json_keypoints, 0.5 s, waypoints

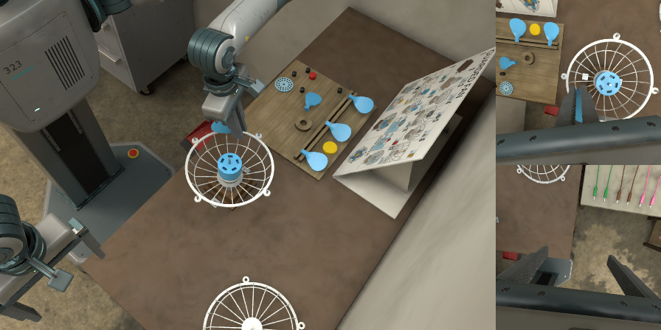R 508 -269 237, 0 0 -100, 0 -100 0, 128. L 505 208 169, 15 13 -98, 29 -95 -8, 11. Base. Camera 841 -210 952, -29 40 -87, 78 63 3
{"right": {"points": [508.1, -268.4, 357.1, 507.8, -194.6, 237.0, 507.8, -342.6, 237.2]}, "left": {"points": [486.6, 191.8, 286.4, 509.6, 192.8, 167.6, 500.5, 222.4, 170.2]}, "base": [0.0, 0.0, 0.000]}

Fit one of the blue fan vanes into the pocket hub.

{"right": {"points": [508.0, -269.0, 356.8, 507.8, -195.1, 236.7, 507.8, -343.1, 236.9]}, "left": {"points": [495.0, 131.2, 295.3, 514.8, 123.3, 176.4, 505.9, 150.5, 176.5]}, "base": [0.1, 0.0, 0.000]}
